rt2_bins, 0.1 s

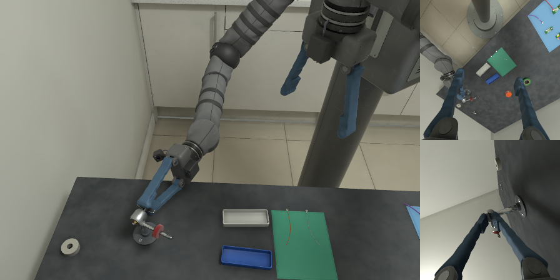R 688 55 884, 86 51 0, -10 16 -98, 10. L 376 177 1130, 0 0 -100, -9 100 0, 124. Camera 770 484 1522, -34 -61 -72, -87 49 0

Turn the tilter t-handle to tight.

0 128 128 128 131 130 129 255 128 128 128 128 128 128 0
